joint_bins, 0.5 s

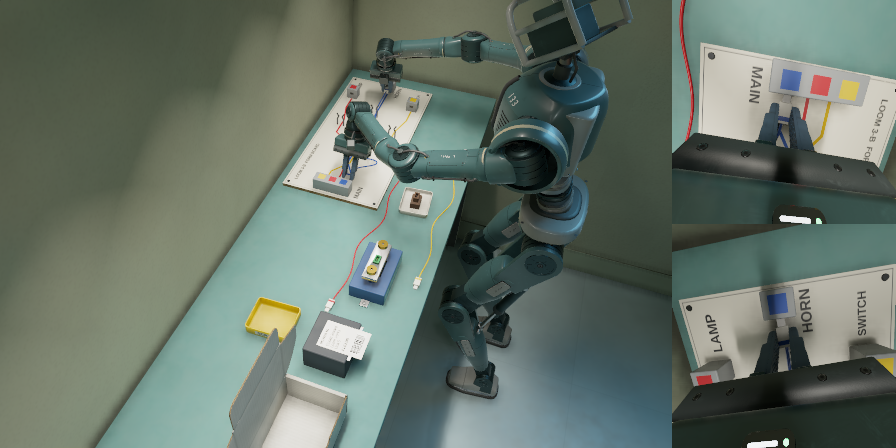R joints 71 34 -79 41 -120 79 95, 604 -437 846, 3 -32 -95, -99 -11 1, 15. L joints 67 0 -75 49 -131 99 135, 556 69 846, 1 32 -95, 100 -3 0, 15. Torso joints 417. Base. Camera 47 1396 2106, 27 -64 -72, -92 -39 0

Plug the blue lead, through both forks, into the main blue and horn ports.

128 133 127 137 126 131 133 0 128 132 128 136 128 133 132 0 128 128 128 128
